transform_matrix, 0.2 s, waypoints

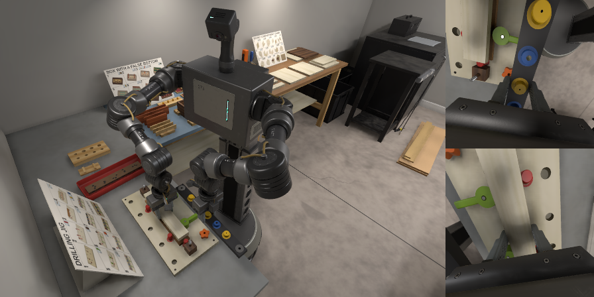R 478 30 65, 0 0 -100, 98 -21 0, 47. L 404 202 112, 0 0 -100, -98 20 0, 40. Base. Camera 867 587 948, -63 -45 -63, -61 79 4
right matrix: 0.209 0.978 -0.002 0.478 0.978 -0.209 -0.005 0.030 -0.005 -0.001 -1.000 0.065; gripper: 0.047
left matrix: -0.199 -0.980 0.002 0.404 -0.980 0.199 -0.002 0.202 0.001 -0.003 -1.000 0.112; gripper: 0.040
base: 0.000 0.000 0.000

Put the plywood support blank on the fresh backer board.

right matrix: 0.209 0.978 0.000 0.477 0.978 -0.209 -0.004 0.029 -0.004 0.001 -1.000 0.061; gripper: 0.038
left matrix: -0.199 -0.980 0.003 0.403 -0.980 0.199 -0.002 0.202 0.001 -0.003 -1.000 0.113; gripper: 0.030
